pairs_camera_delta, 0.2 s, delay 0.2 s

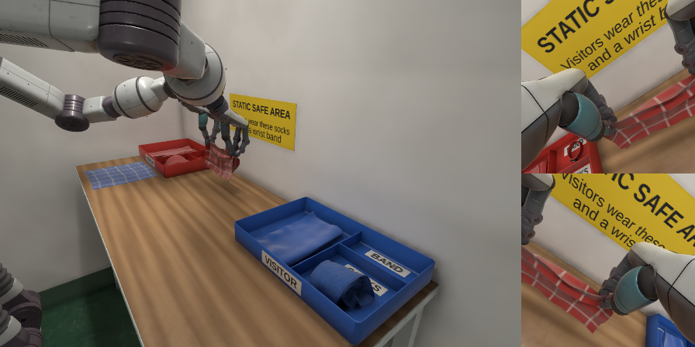R -95 -83 1036, -1 93 36, 77 -22 60, 0, tips 22 47 154, 31 63 155, 6 59 154. L -208 -141 1180, -1 93 36, -83 19 -52, 0, tips 20 -47 154, 30 -62 155, 5 -59 154. Base. Camera 477, 1 -93 -36

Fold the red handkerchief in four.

R: position x=-1 y=-2 z=-1 rotation rx=-0.1 ry=+0.3 rz=+0.2 thumb thumb_x=+3 thumb_y=+36 thumb_z=-16 index index_x=-3 index_y=-22 index_z=-10 middle middle_x=+1 middle_y=-9 middle_z=-5 | L: position x=+0 y=-3 z=+0 rotation rx=-0.1 ry=+0.3 rz=+0.2 thumb thumb_x=+6 thumb_y=-36 thumb_z=-16 index index_x=-2 index_y=+23 index_z=-11 middle middle_x=+1 middle_y=+10 middle_z=-5 | base forward=+0 left=+0 turn_left=+0.0
